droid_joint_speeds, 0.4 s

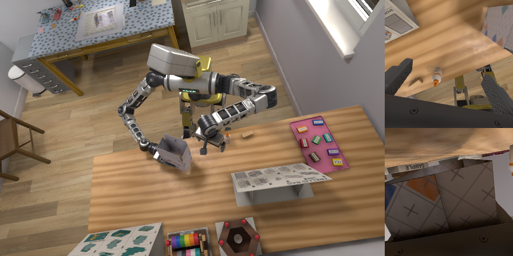R joints 46 47 -59 104 -48 32 -76, 459 -23 81, 20 97 -14, -98 19 -7, 80. L joints 135 38 -108 91 -54 100 33, 416 180 277, 0 -2 -100, -30 -95 2, 110. Torso joints 335. Base. Camera 747 310 1178, -40 -23 -89, -21 97 -16

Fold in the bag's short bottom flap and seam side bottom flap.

[-0.25, -0.06, 0.08, -0.03, 0.09, -0.12, -0.14, 0.29, -0.17, -0.68, 0.10, -0.73, 0.25, -0.12, 0.07, 0.00, 0.001, 0.000, 0.000, 0.000]
